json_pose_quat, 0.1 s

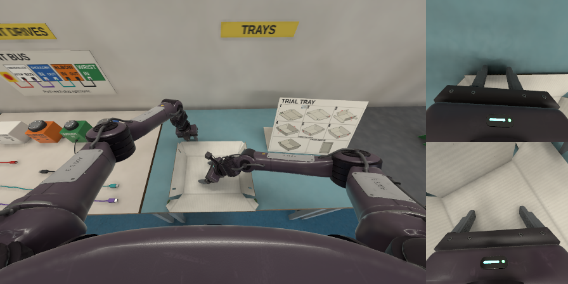R 433 38 18, 24 54 -80, 92 -40 0, 100. L 639 125 20, 13 -18 -98, 1 -98 18, 42. Base. Head 0 54. Camera 128 0 704, 59 0 -81, 0 -100 0
{"right": {"position": [0.433, 0.038, 0.018], "rotation": [0.171, -0.795, -0.519, -0.262], "gripper": 0.100}, "left": {"position": [0.639, 0.125, 0.020], "rotation": [0.091, 0.994, 0.010, 0.063], "gripper": 0.042}, "base": [0.000, 0.000, 0.000], "head": [0.002, 0.942]}

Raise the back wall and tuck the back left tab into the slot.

{"right": {"position": [0.433, 0.035, 0.002], "rotation": [0.163, -0.801, -0.518, -0.252]}, "left": {"position": [0.627, 0.122, 0.037], "rotation": [0.044, 0.998, 0.012, 0.042]}, "head": [0.005, 0.942]}
